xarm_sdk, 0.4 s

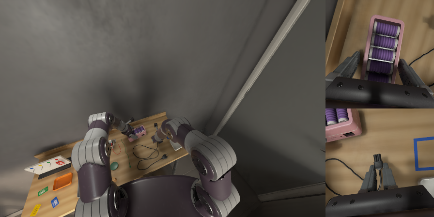R 470 11 905, 35 18 -92, 42 -91 -1, 19. L 549 201 900, 18 -38 -91, -90 -44 1, 94. Base. Camera 24 -6 1721, 70 -6 -72, -8 -100 0
right.set_servo_cartesian([470.5, 11.3, 904.6, -179.1, -23.2, 24.7])
right.set_gripper_position(170)
left.set_servo_cartesian([548.9, 200.7, 899.9, 179.6, -24.6, -64.0])
left.set_gripper_position(850)
base.move(0.0, 0.0, 0.0)

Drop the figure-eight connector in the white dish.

right.set_servo_cartesian([451.9, -71.6, 906.0, -179.9, -21.6, 24.1])
right.set_gripper_position(73)
left.set_servo_cartesian([528.2, 225.9, 959.1, 179.7, -24.6, -64.0])
base.move(0.1, 0.3, 0.0)
